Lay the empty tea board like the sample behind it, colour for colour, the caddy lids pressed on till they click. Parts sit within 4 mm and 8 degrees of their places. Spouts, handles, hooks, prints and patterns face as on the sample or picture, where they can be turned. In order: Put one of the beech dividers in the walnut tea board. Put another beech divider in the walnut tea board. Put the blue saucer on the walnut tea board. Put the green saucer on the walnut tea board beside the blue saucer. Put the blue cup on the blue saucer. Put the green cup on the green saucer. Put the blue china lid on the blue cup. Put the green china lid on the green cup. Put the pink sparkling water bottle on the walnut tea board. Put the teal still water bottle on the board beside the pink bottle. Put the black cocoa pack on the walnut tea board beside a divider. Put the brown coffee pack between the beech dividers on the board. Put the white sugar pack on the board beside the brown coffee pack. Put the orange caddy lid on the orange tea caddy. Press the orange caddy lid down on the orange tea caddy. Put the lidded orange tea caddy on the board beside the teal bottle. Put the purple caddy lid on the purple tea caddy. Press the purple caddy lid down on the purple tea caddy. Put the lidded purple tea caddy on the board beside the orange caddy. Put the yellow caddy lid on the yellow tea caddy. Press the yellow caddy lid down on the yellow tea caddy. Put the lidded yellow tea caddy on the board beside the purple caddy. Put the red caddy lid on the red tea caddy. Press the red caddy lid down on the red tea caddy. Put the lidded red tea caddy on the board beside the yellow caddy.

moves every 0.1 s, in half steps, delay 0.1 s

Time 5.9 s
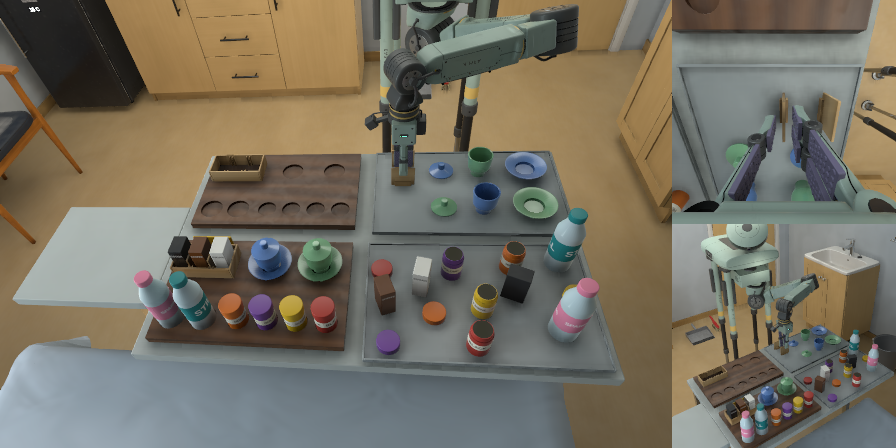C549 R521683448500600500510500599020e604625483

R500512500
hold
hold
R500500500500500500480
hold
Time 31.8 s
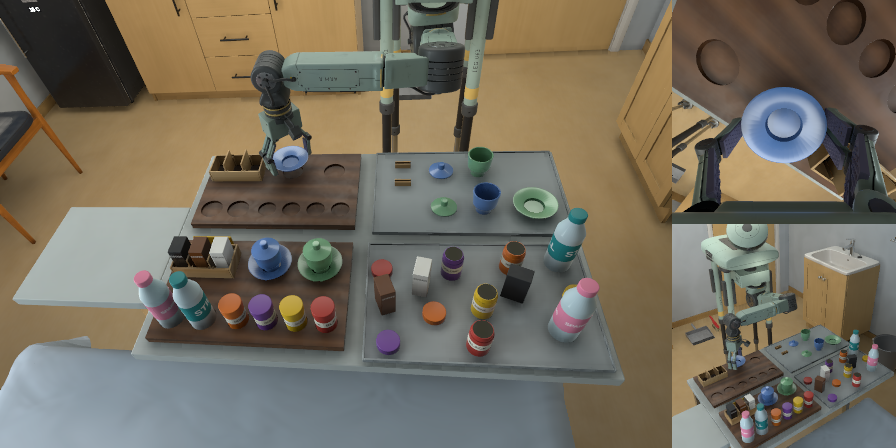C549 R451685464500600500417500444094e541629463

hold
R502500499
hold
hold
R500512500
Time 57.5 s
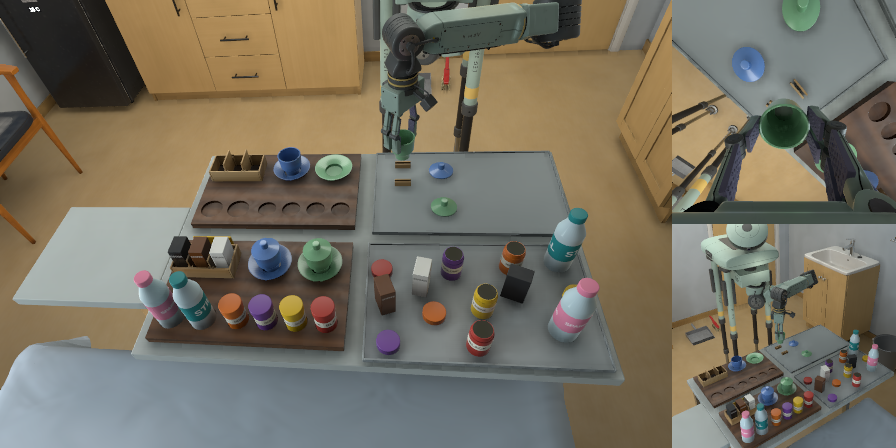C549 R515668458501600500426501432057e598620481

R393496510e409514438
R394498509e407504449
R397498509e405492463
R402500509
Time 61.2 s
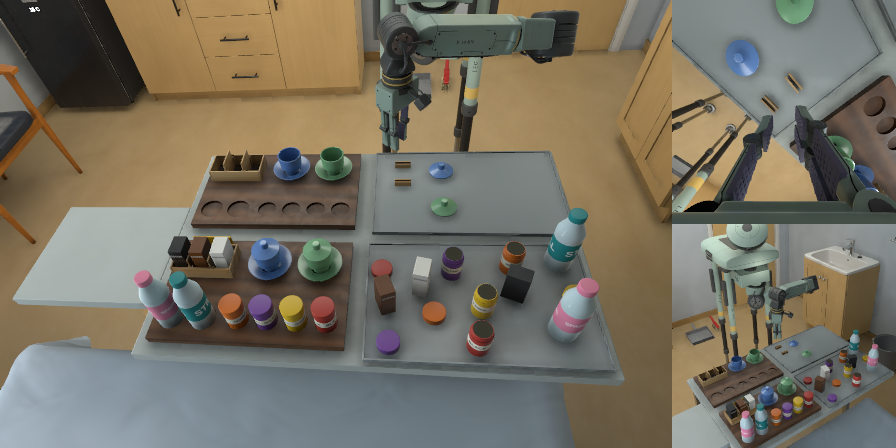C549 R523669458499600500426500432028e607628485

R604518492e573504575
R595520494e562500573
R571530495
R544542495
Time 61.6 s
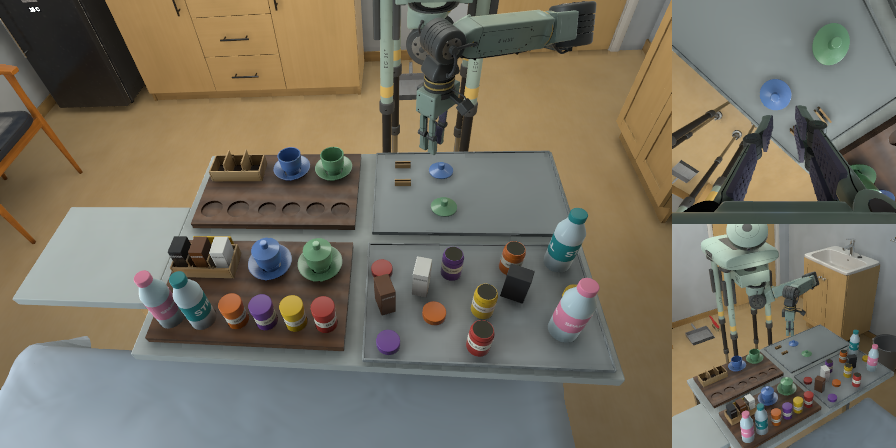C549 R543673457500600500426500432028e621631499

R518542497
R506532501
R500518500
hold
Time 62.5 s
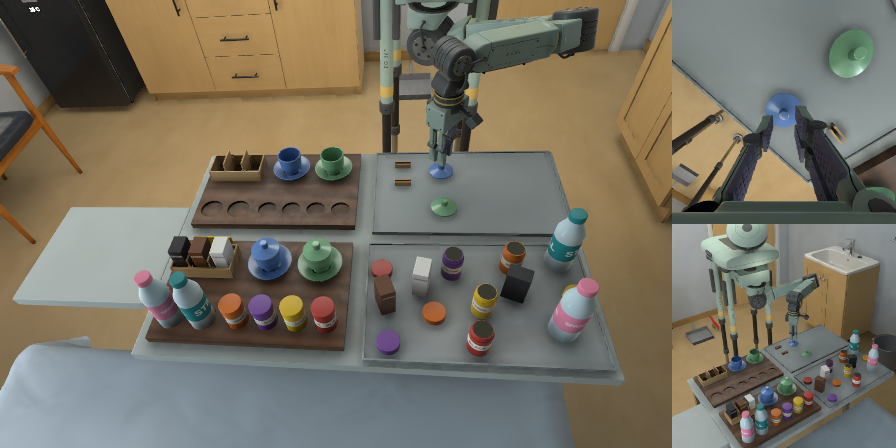C549 R545681456500600500426500432028e623635500

R500536500
R500532500
R499520498
R500510500
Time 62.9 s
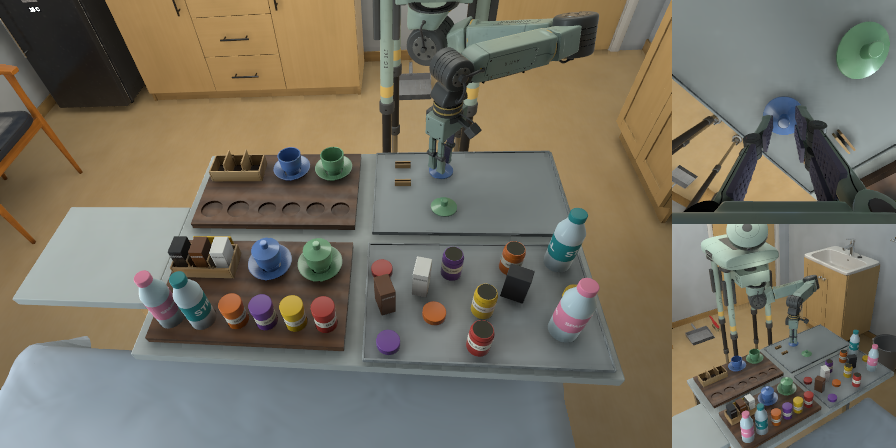C549 R545688456500600500426501432028e623638500

hold
hold
R500500500500500500482
hold
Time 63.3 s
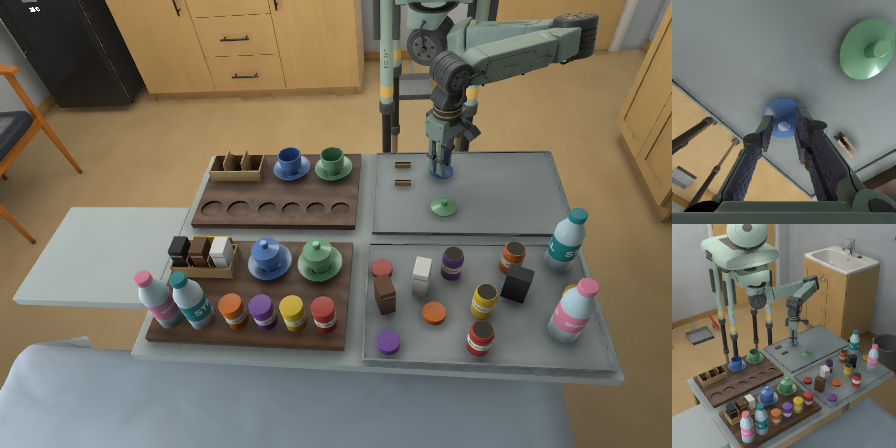C549 R545689456500600500426500432028e624638500

hold
hold
hold
hold
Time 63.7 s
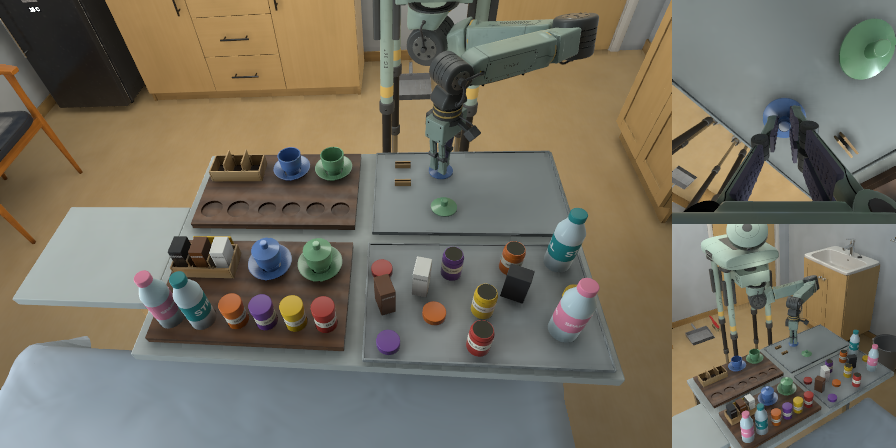C549 R545689456500600500426500432014e624638500

R500498500
R500486500498500501496
R500470500498500501505
R497448500500500500500
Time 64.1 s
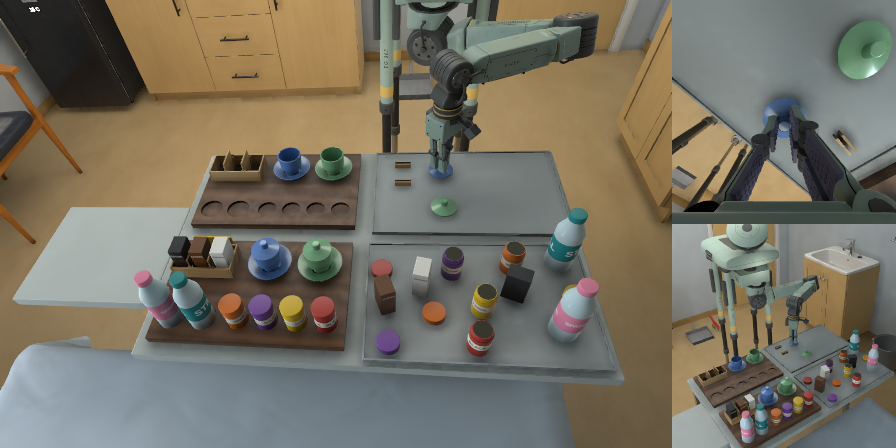C549 R545686456500600500426500432014e624637500

R493432500
R470440503e474468479
R441456504e460470460
R415470506e444468445
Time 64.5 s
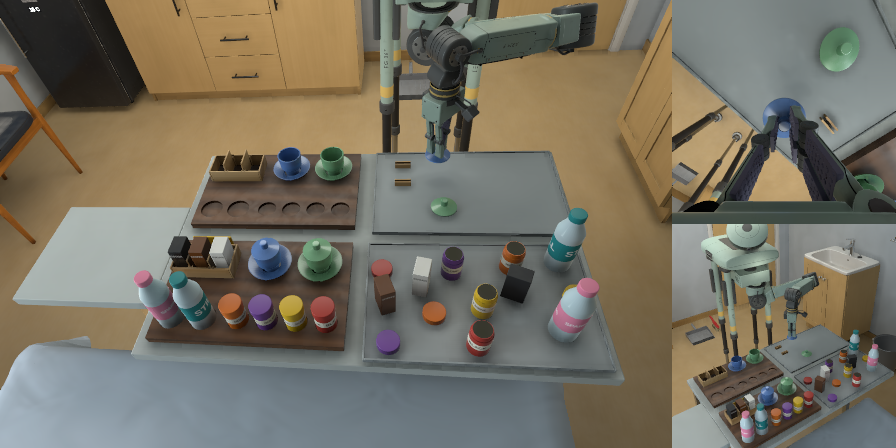C549 R539674457500600500426500432014e618630496

R397472509
R391474511
R388474511
R387474509
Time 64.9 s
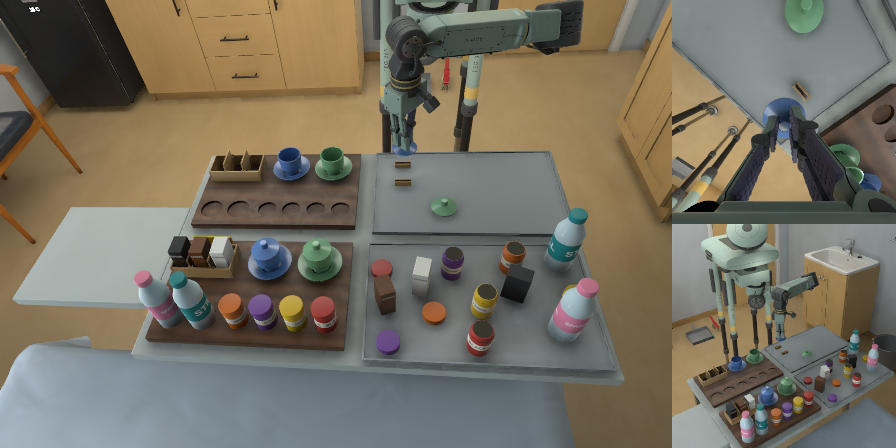C549 R517668459501600500426501432014e602621484

R387474509e404486442
R388476511e400506440
R388482511e399500451
R387488509e396488465
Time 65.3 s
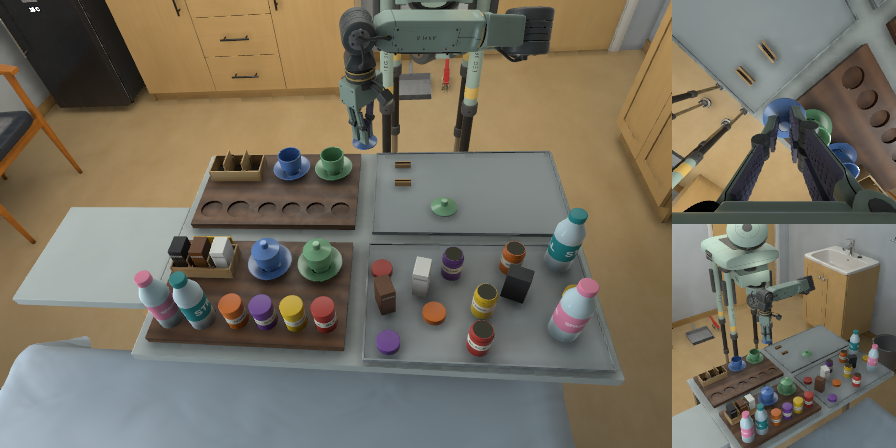C549 R493663461501600500426501432014e581619472

R388492511e396484475
R386494511e392492479
R387494509e389516475
R390494510e388520481
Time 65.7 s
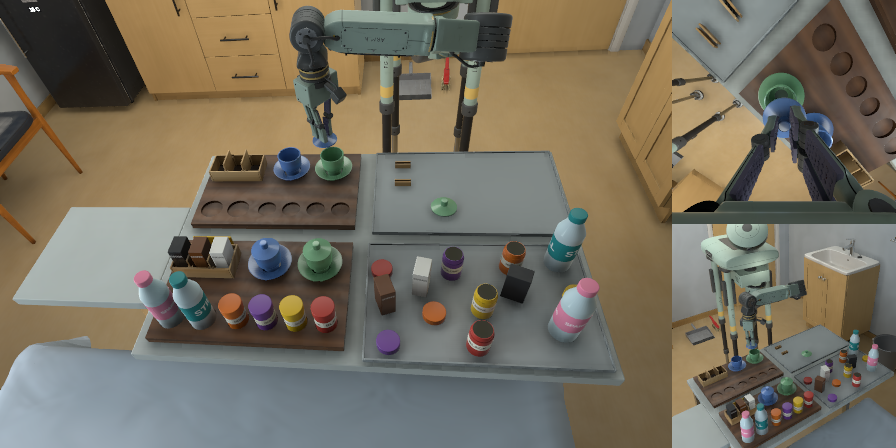C549 R469662463501600500426501432014e557618467

R400500507e401510494
R422510506e427506499
R451524504
R476530501
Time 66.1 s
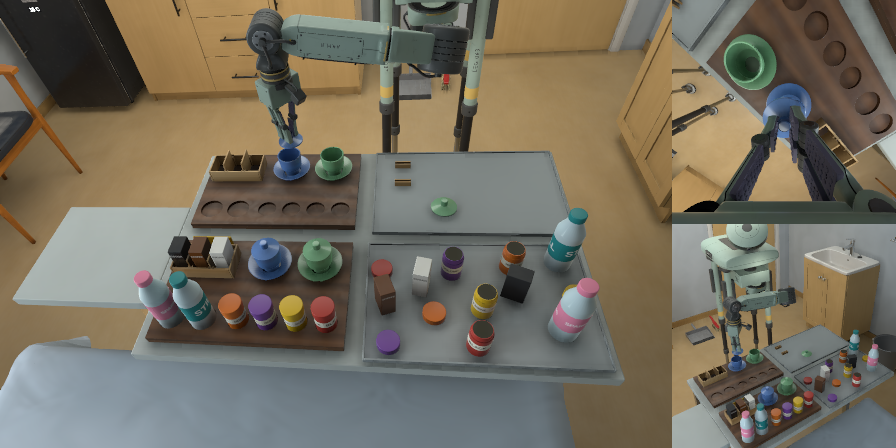C549 R452664465501600500426501432014e540620466

R493528498
R500518500
hold
R500502500
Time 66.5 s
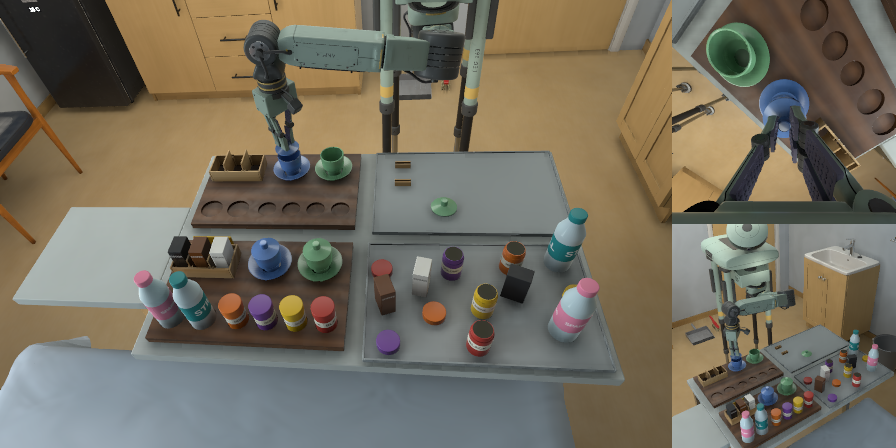C549 R451668464500600500426500432014e540622465

hold
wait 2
R502512499
R502522499
R500526500
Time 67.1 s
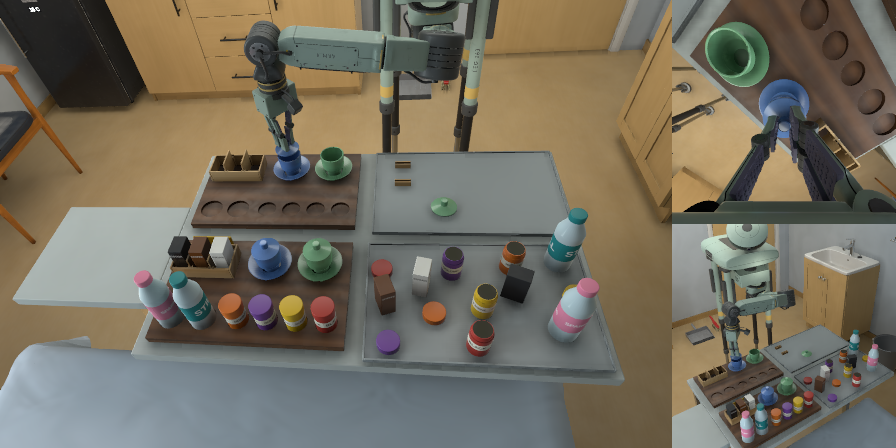C549 R451670464500600500426500432014e540623465

R500522500500500500510
R500512500
hold
R500502500
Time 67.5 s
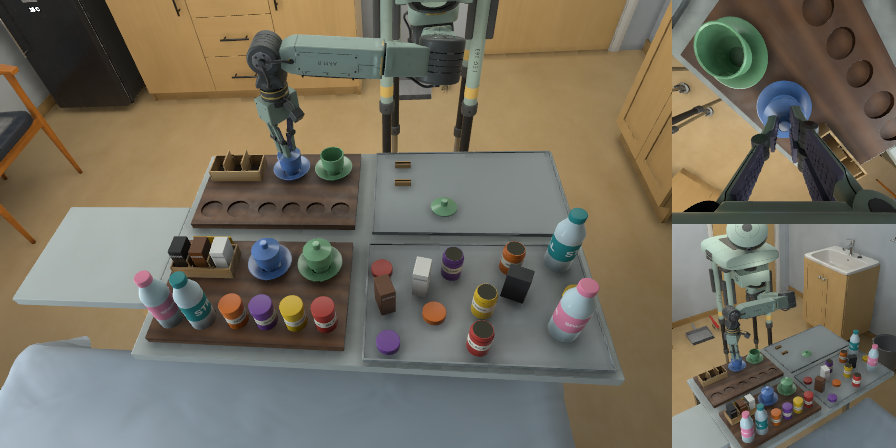C549 R451673464500600500426500432014e540624464

hold
hold
hold
hold
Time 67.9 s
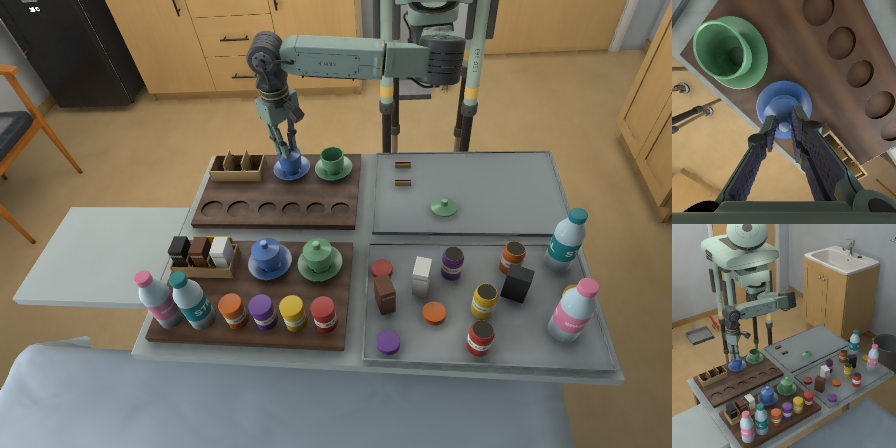C549 R451673464500600500426500432024e540624464

R500498500
R500488500
R502472499
R512454496
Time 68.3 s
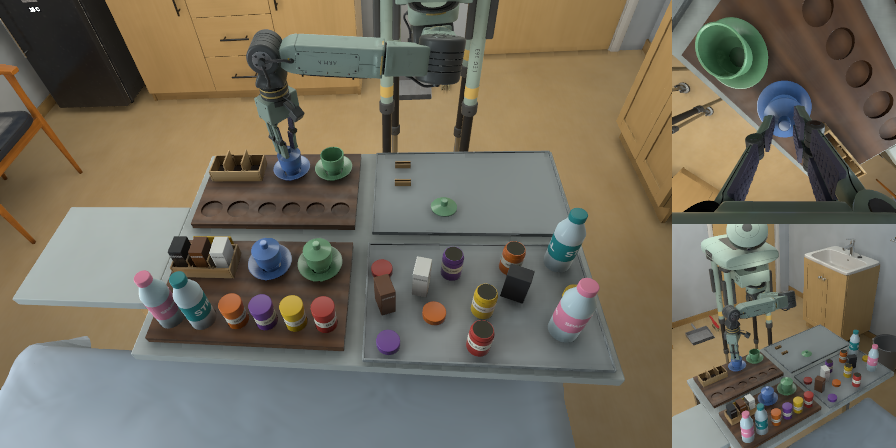C549 R451671464500600500426500432024e540623465

R527446490500500500504
R555460477
R578482464
R595502457e588512497
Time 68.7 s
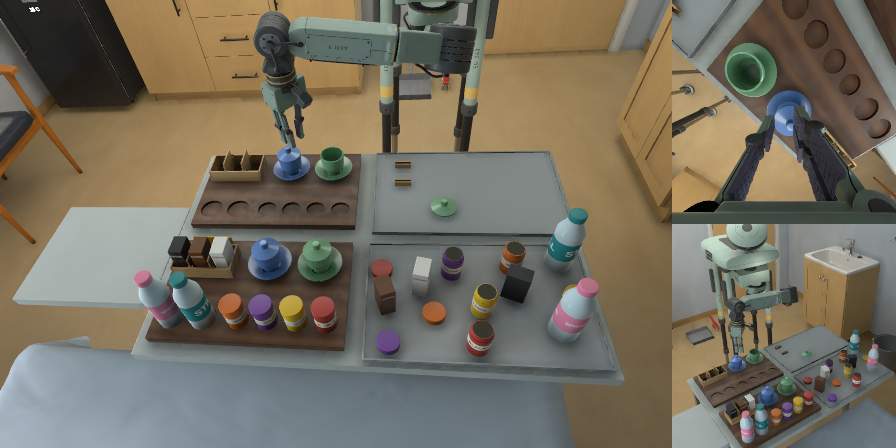C549 R462663460500600500426500432024e550620466

R598508457e590516500
R601510457e591516505
R604508455e590516510
R602510456e585518514
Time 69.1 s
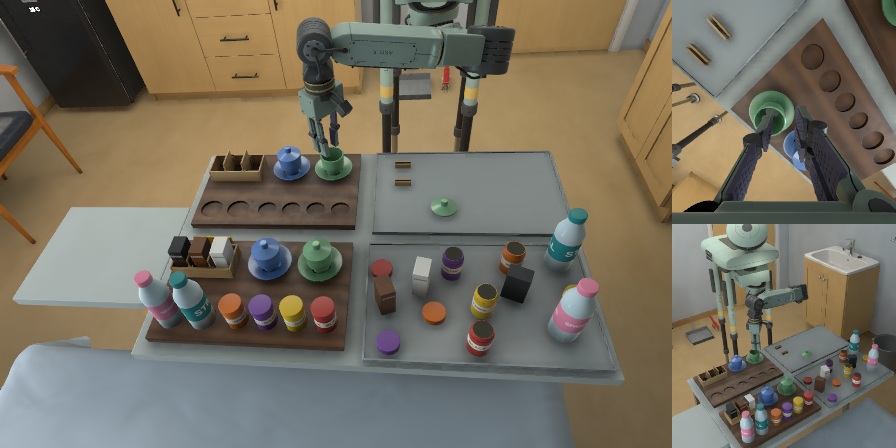C549 R483664450499600500426499432028e570623467

R601510457e579518519
R601510457e576518521
R602508456e574518525
R599508456e568518527
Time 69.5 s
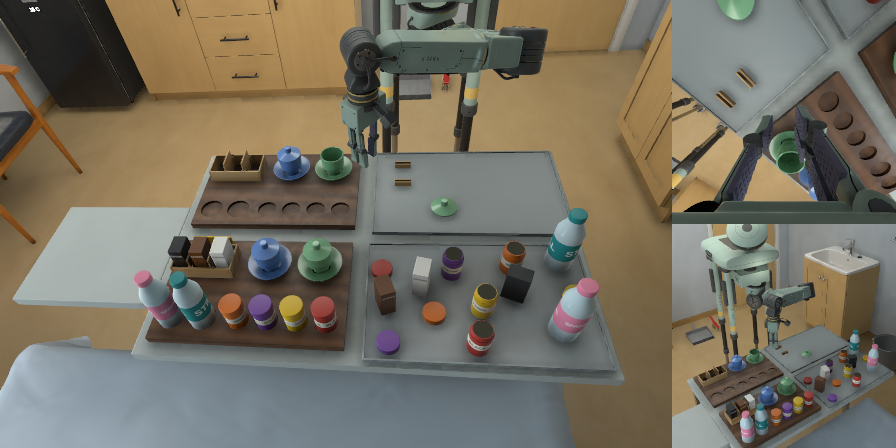C549 R504666441499600500426500432028e587627471

R602510456e563520528
R602510456e560500537
R601510455e557486543
R599510456
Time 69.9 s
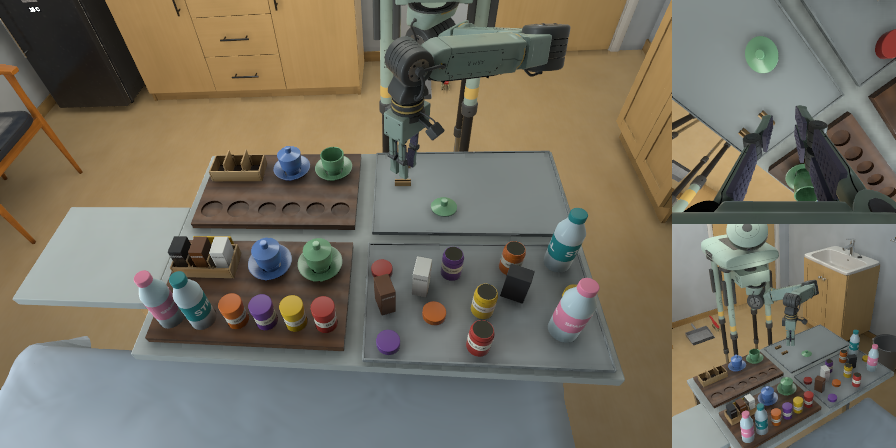C549 R526668432499600500426500432028e600628479

R593518461
R572538469
R546554481
R522550489
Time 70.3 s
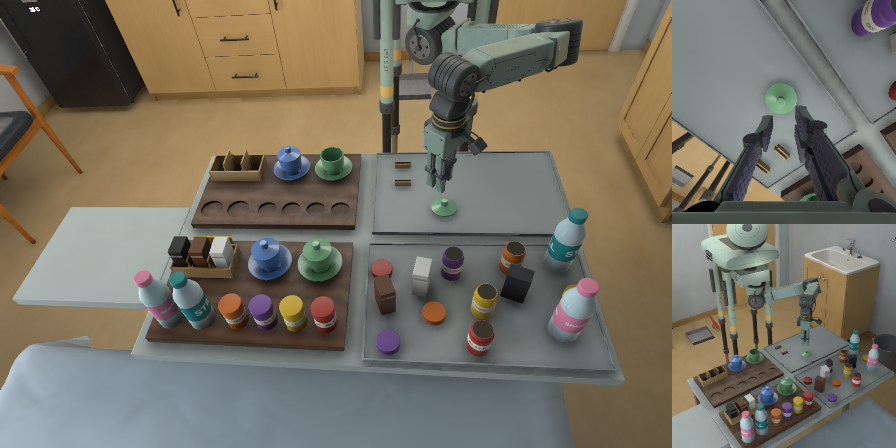C549 R541675426499600500426500432028e608633484

R508538497
R500518500
hold
hold
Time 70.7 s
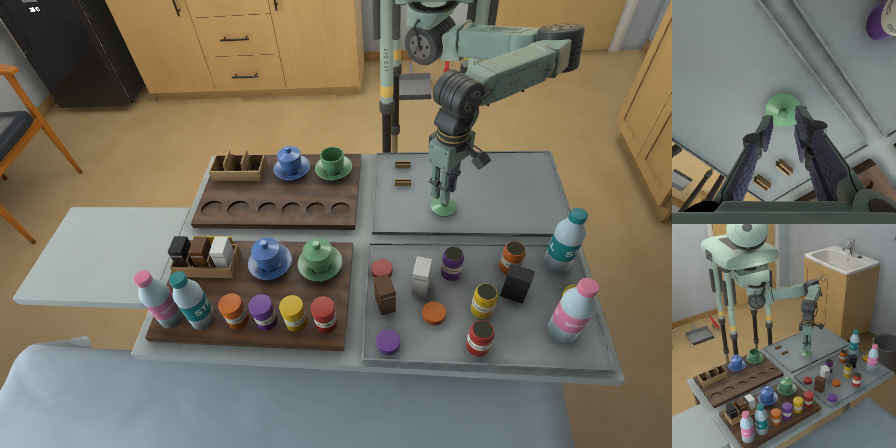C549 R543680425500600500426500432028e609635484

hold
R498506501
R498516501
R501530502
R501536502
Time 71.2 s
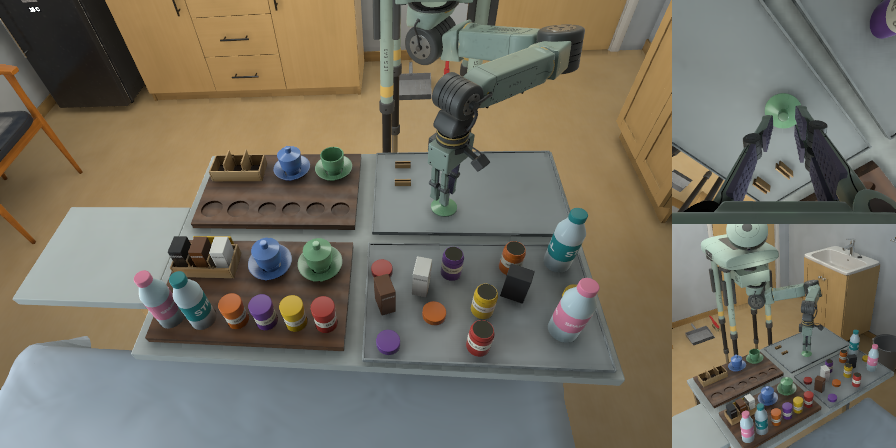C549 R542684425500600500426500432028e610637484

R500532500
R500522500
R500512500
hold
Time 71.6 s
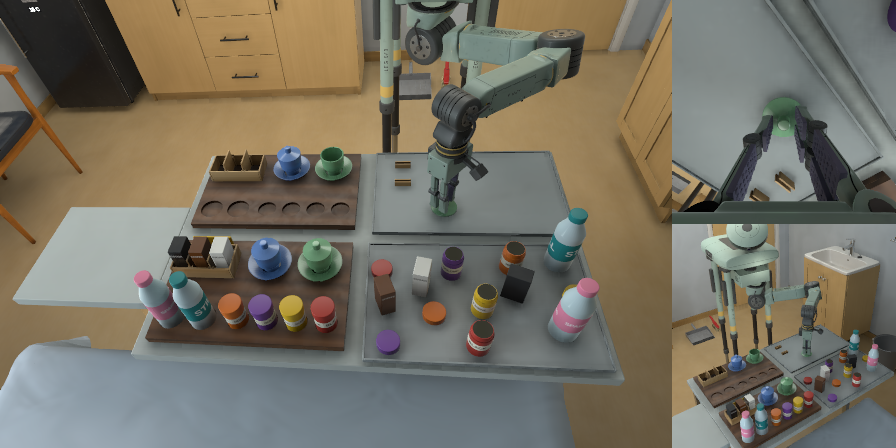C549 R542689425500600500426500432028e610639484

hold
R500498500500500500481
hold
hold
hold
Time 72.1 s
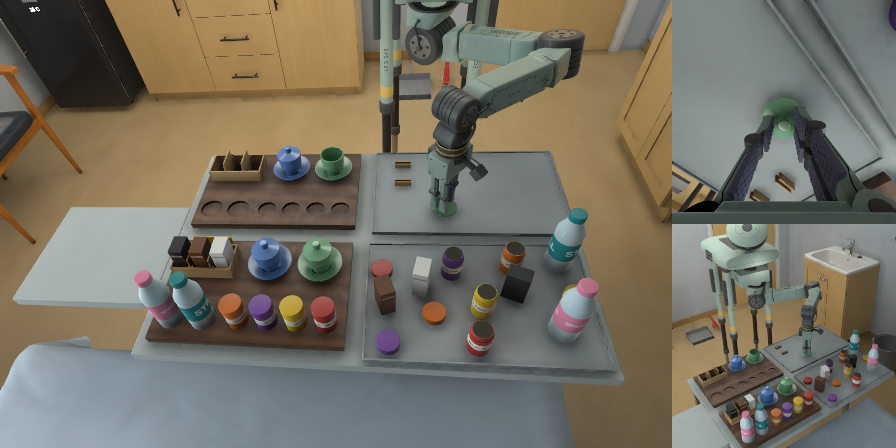C549 R542689425500600500426500432019e610639484

hold
hold
R500498500
R500488500
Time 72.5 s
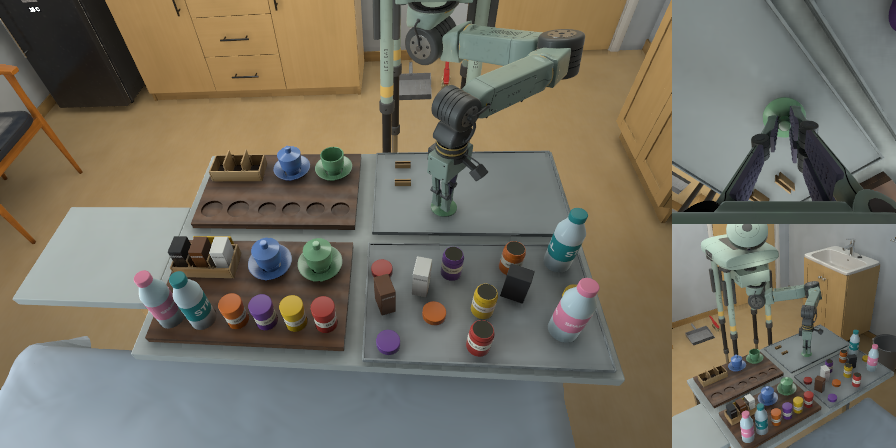C549 R542689425500600500426500432014e610639484

R500472500
R500448500
R497430502
R483434510
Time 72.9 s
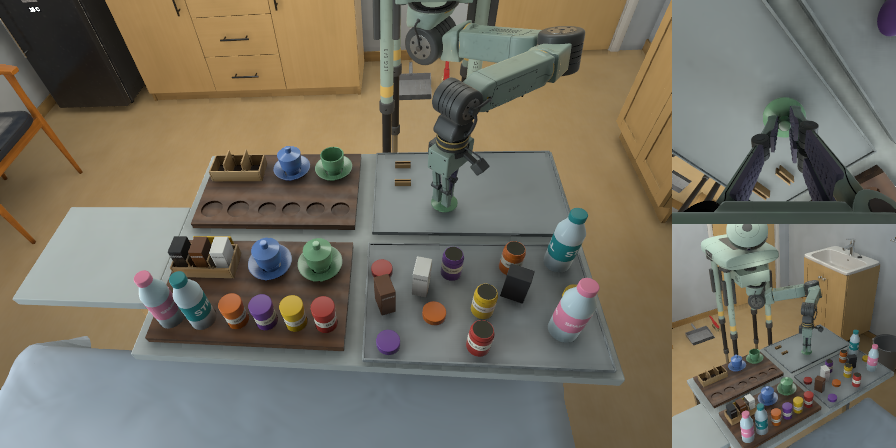C549 R542681425500600500426500432014e609634484

R463452520
R438468534e472482483
R417476547e463482478
R409480553e458478477
